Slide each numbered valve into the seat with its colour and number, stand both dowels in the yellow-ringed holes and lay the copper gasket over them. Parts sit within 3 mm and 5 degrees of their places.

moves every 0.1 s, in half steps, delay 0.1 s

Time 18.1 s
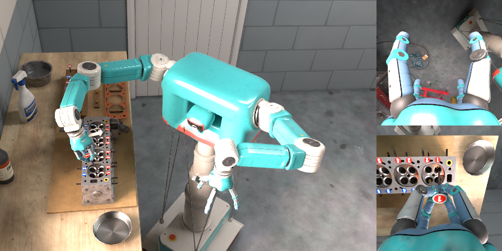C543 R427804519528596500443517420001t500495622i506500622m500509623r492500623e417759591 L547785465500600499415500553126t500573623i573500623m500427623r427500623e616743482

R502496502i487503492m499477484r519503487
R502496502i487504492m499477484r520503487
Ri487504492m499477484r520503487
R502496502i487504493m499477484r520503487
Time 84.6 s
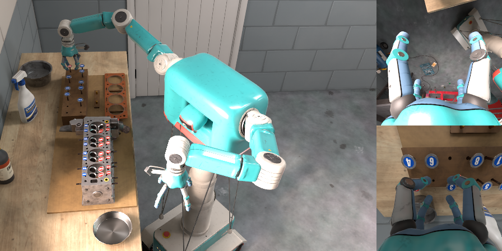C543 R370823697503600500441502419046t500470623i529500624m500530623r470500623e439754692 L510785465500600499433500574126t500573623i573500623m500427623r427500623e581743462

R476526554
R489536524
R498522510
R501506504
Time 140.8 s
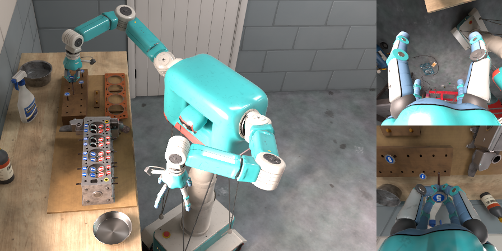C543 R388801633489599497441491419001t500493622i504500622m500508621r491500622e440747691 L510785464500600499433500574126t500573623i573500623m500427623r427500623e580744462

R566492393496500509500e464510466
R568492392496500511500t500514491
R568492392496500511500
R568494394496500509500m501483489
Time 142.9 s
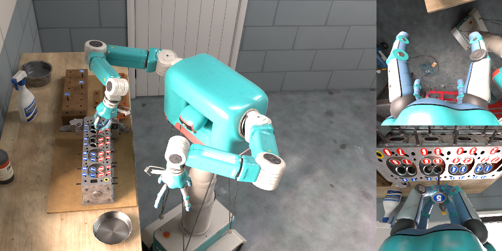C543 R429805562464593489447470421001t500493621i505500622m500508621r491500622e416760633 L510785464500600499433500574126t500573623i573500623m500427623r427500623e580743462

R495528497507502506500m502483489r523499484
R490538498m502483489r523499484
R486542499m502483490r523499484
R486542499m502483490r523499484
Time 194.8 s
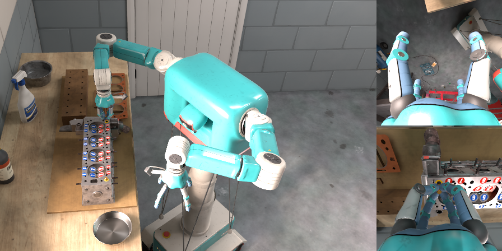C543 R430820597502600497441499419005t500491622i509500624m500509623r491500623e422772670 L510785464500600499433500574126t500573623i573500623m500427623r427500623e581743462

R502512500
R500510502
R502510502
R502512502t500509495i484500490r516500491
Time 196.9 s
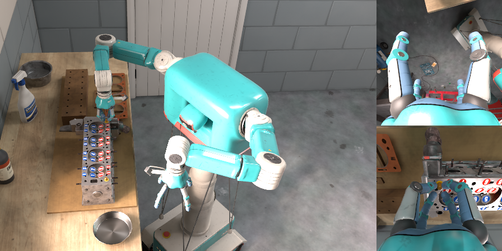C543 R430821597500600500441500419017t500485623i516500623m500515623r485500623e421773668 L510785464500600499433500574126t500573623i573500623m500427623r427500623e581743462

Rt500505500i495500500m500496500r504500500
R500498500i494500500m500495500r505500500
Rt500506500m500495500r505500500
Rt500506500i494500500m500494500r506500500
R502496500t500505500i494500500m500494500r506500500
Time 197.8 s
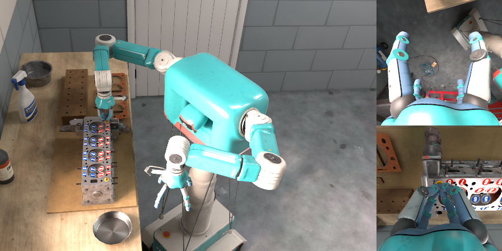C543 R430821597500600500441500419000t500493625i508500625m500507624r492500625e421773668 L510785464500600499433500574126t500573623i573500623m500427623r427500623e581743462

R500518500
R500520502
R499518504
R501518504
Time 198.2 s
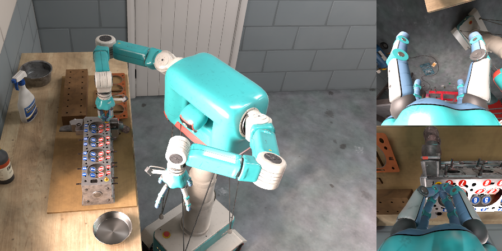C543 R430822597500600500441499419000t500494624i507500624m500506623r492500624e421774668 L510785464499600499433500574126t500573623i573500623m500427623r427500623e581743462

R499520504
R499522504
R499522504
R499524504
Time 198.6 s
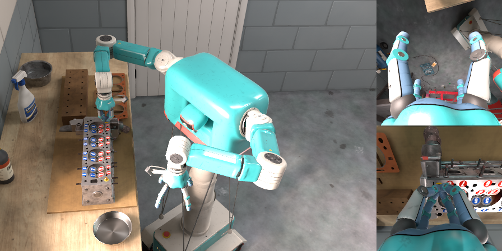C543 R430823597499600499441499419000t500494623i507500624m500506623r492500624e421774668 L510785465499600499433500574126t500573623i573500623m500427623r427500623e581743462

hold
R499526504
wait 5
R500516502
R500506502
R500496500
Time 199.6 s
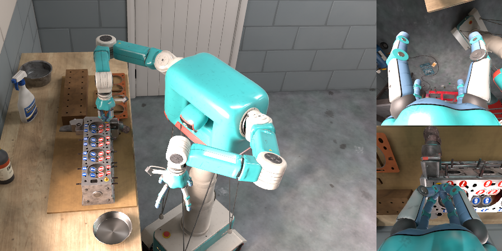C543 R430823597499600500441499419000t500494623i507500624m500507623r492500624e421774668 L510785465499600499433500574126t500573623i573500623m500427623r427500623e581743462

R500486500
R500470500
R502458502t500508496i488500494m500490495r511500494
R502464502t500509495i487500492m500489493r513500493
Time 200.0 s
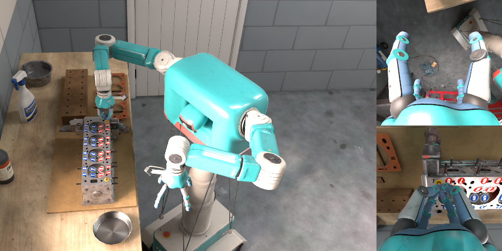C543 R430818597500600500441500419000t500494624i507500624m500506623r492500624e421773668 L510785464500600499433500574126t500573623i573500623m500427623r427500623e581743462

R502478500i485500491m500487492r514500492
R500488500t500510494i484500491m500486492r515500491
Rt500511493i483500490m500485491r516500490
Rt500512493i482500489m500484490r518500489
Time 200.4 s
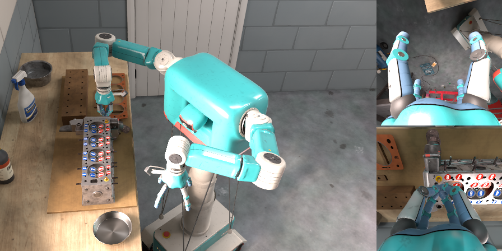C543 R430815597500600500441500419000t500495623i507500624m500506623r493500623e420771667 L510785464500600499433500574126t500573623i573500623m500427623r427500623e581743462

Rt500506497i491500495m500493496r509500496
Rt500503498i496500498m500496498r503500498
Rt500493502i508500503m500506502r492500503
Rt500475506i539500506m500523506r461500506
Rt500448504i567500498m500548505r431500497
Rt500443498i574500486m500558499r423500484
Ri557500479m500546496r444500480
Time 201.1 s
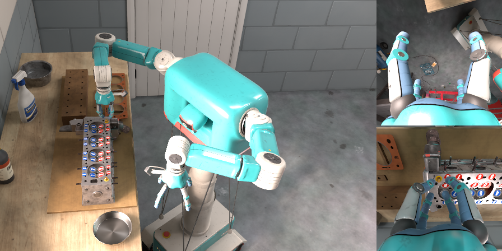C543 R430815597500600500441500419041t500471630i538500631m500525629r462500631e420771667 L510785464500600499433500574126t500573623i573500623m500427623r427500623e581743462

Rt500479494i531500483m500528493r471500484
Rt500491497i514500490r489500491
Rt500495498i507500494r495500496
Rt500497499r497500497
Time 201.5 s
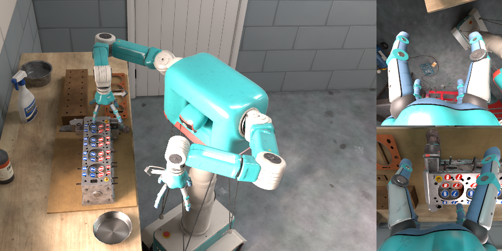C543 R430815597500600500441500419126t500429624i592500612m500570624r407500612e420771667 L510785464500600499433500574126t500573623i573500623m500427623r427500623e581743462

R503498517500504500500t500499500
R501502541500512500500r497500497
R501504574500520500500t500501500
R499508602500526500500
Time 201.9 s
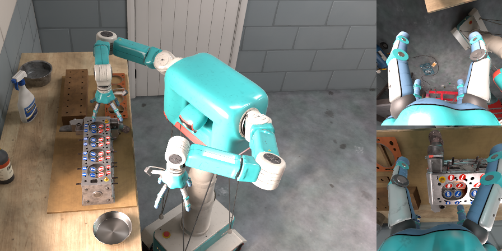C543 R430815600500600500438500422126t500426623i596500609m500572623r407500612e422769672 L510785464500600499433500574126t500573623i573500623m500427623r427500623e581743462

R500510615500530500500
R500510613500530500500
R499514610500530500500e617356537
R498524616500532500500e609382515
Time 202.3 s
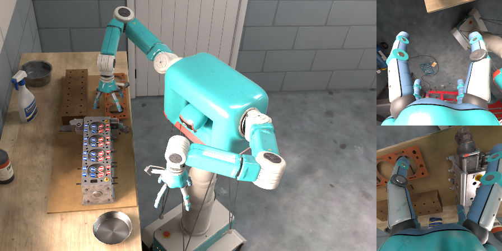C543 R429818624500600500423500437126t500427623i596500608m500572623r407500612e442745692 L510785465500600499433500574126t500573623i573500623m500427623r427500623e581743462

R497532620500534500500
R497544620500532500500
R496552616500532502500
R498560612500530500500
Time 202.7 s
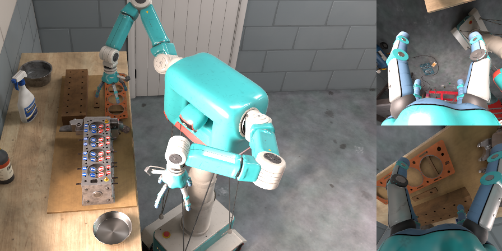C543 R429825649500600500410500457126t500427623i596500608m500572623r407500612e462725693 L510785465500600499433500574126t500573623i573500623m500427623r427500623e581743462

R499566608500530500500
R499570602502528500500
R498568585502524500500
R500558549500514500500
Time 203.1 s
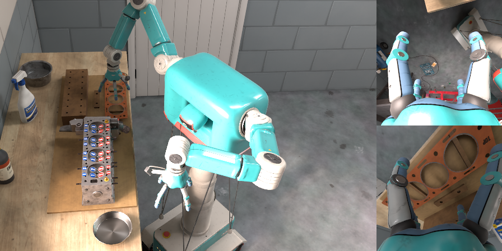C543 R428839673500600500402500479126t500427623i596500608m500572623r407500612e461725693 L510785465500600499433500574126t500573623i573500623m500427623r427500623e581743462

R502544521
R501522504
hold
hold
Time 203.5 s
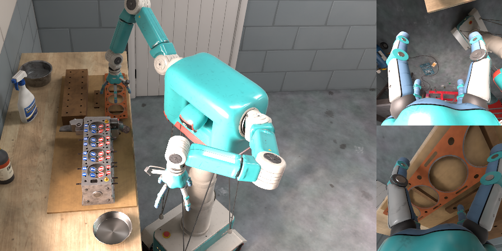C543 R428849679500600500401500485126t500427623i596500608m500572623r407500612e456731694 L510785465500600499433500574126t500573623i573500623m500427623r427500623e581743462

hold
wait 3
R498498500
hold
hold
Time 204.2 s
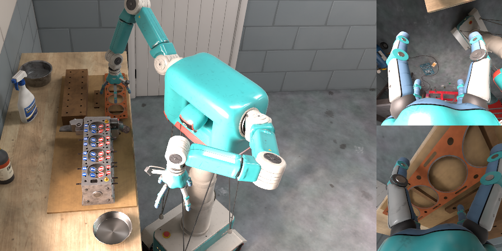C543 R428849679500600500401500485126t500427623i596500608m500572623r407500612e456731694 L510785464500600499433500574126t500573623i573500623m500427623r427500623e581743462

hold
R502510502t500507500m500494500
R501520504t500513500m500487500
R499524504t500512500m500488500
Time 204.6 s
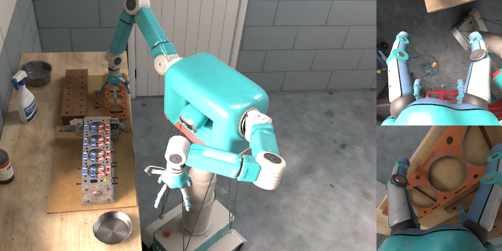C543 R428850679500600500401500485126t500429623i596500608m500571623r407500612e455731695 L510785464499600499433500574126t500573623i573500623m500427623r427500623e581743462

R500522502t500509500m500490500
R502514500t500500501i500500501m500496501r497500497
R500506500t500504502i498500502m500492502r499500499
Rt500505502i496500503m500490502r501500501
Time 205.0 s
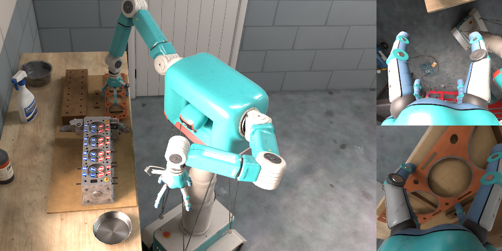C543 R428855680500600500401500484109t500438623i596500608m500561623r407500612e452735695 L510785464499600499433500574126t500573623i573500623m500427623r427500623e581743462

Rt500509501i495500504m500487501r502500501
Rt500511501i495500504m500486501r502500502
Rt500512501i495500504m500484501r503500502
Rt500513500i495500504m500482500r505500504
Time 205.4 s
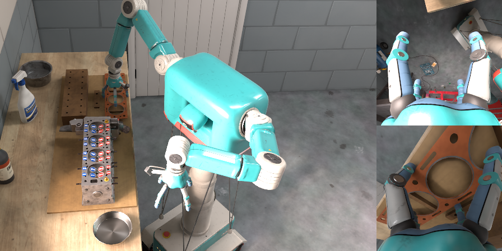C543 R428855680500600500401500485107t500439624i592500612m500559624r410500614e452735695 L510785464500600499433500574126t500573623i573500623m500427623r427500623e581743462

Rt500514500i494500504m500480500
Rt500514500i494500504m500479500r505500503
Ri494500504r502500501
Rt500514501i494500503m500479500
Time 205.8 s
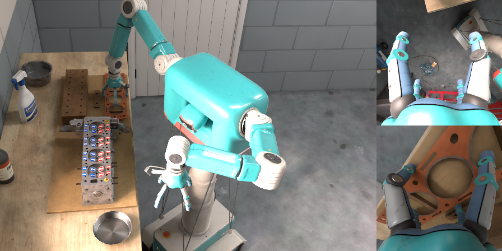C543 R428856680500600500401500485106t500440623i585500617m500559624r414500617e452736695 L510785465500600499433500574126t500573623i573500623m500427623r427500623e581743462

Ri495500503r503500502
hold
Ri496500502r504500502
hold
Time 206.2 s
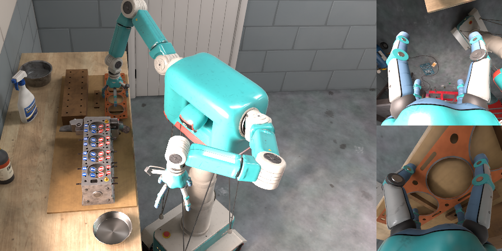C543 R428856680500600500401500485106t500439623i580500620m500559624r417500619e452736695 L510785465500600499433500574126t500573623i573500623m500427623r427500623e581743462

hold
Rt500515501r502500501
Ri497500501r503500502
hold
R502492500
R502484500r500500499
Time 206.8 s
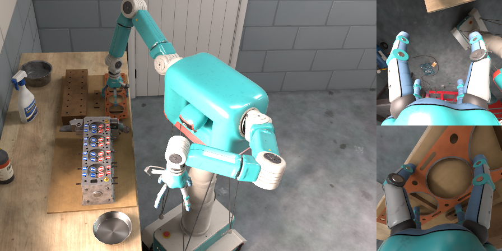C543 R428856680500600500401500485105t500439623i578500620m500558623r422500621e452736695 L510785465500600499433500574126t500573623i573500623m500427623r427500623e581743462

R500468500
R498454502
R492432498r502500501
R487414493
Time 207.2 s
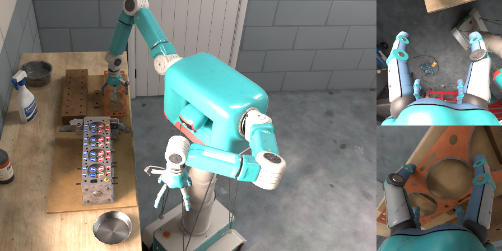C543 R428850680500600500401500485103t500440623i578500620m500557623r422500621e455731694 L510785465500600499433500574126t500573623i573500623m500427623r427500623e581743462

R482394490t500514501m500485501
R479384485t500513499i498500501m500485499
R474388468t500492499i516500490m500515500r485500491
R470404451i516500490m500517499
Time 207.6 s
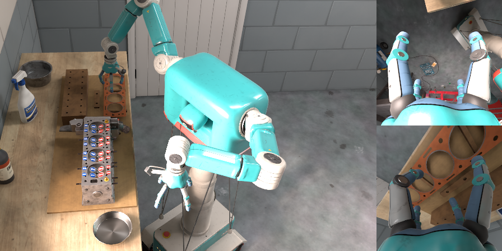C543 R424829677500600500401500485071t500455624i576500621m500540624r425500622e468721694 L510785464500600499433500574126t500573623i573500623m500427623r427500623e581743462

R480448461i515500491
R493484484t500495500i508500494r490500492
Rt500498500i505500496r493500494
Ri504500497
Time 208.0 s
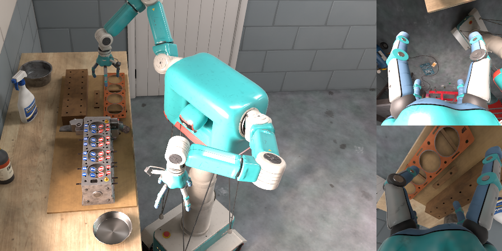C543 R419816669500600500401500485098t500444623i593500612m500555623r410500613e472718693 L510785464500600499433500574126t500573623i573500623m500427623r427500623e581743462

R503502503t500496500m500505500r497500498
R508518510t500488499m500513500r499500500
R514540519t500485500m500516500r499500500
R520566529500502500500
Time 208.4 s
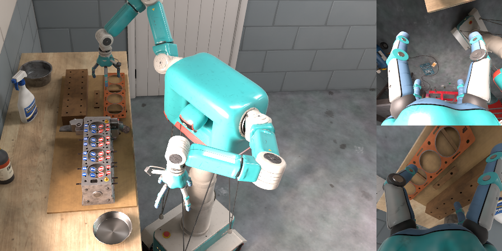C543 R420818670500600500401500485108t500439624i597500608m500561623r404500608e471719693 L510785464500600499433500574126t500573623i573500623m500427623r427500623e581743462

R525584534
R527594536
R524592532
R514576519500502500500
